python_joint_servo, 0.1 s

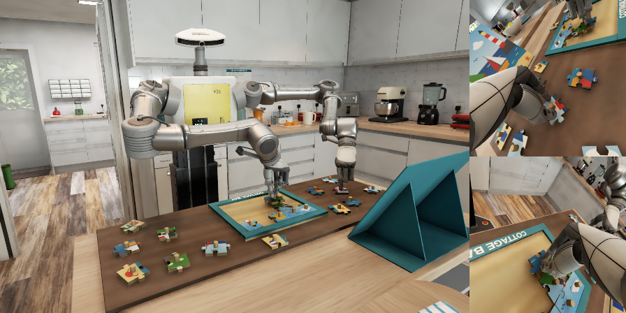R joints 68 32 -69 103 96 -63 -39, 526 62 55, 1 -2 -100, -44 90 -2, 0, tips 17 39 134, 17 63 135, 7 47 72, -11 45 64. L joints 47 85 -69 121 75 -30 4, 559 349 43, 0 0 -100, -69 72 0, 11, tips 15 -32 135, 16 -69 136, 7 -47 80, -11 -44 71. Torso joints 766. Base. Camera 1256 -472 412, -86 45 -24, 47 88 -3
right.servo_j([1.192, 0.562, -1.201, 1.804, 1.682, -1.092, -0.685])
right.gripper.move(0.000)
right.move_thumb(0.017, 0.039, 0.134)
right.move_index(0.017, 0.063, 0.135)
right.move_middle(0.007, 0.047, 0.072)
right.move_ring(-0.011, 0.045, 0.064)
left.servo_j([0.815, 1.492, -1.211, 2.105, 1.311, -0.530, 0.074])
left.gripper.move(0.011)
left.move_thumb(0.015, -0.032, 0.135)
left.move_index(0.016, -0.069, 0.136)
left.move_middle(0.007, -0.047, 0.080)
left.move_ring(-0.011, -0.044, 0.071)
torso.move(0.766)
base.move(0.000, 0.000, 0.000)

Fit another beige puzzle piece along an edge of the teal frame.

right.servo_j([1.184, 0.561, -1.206, 1.804, 1.674, -1.087, -0.687])
right.move_thumb(0.018, 0.045, 0.132)
right.move_index(0.018, 0.058, 0.134)
right.move_ring(-0.010, 0.045, 0.064)
left.servo_j([0.808, 1.487, -1.212, 2.103, 1.296, -0.525, 0.080])
left.gripper.move(0.002)
left.move_thumb(0.016, -0.037, 0.135)
left.move_index(0.017, -0.063, 0.136)
left.move_middle(0.007, -0.048, 0.080)
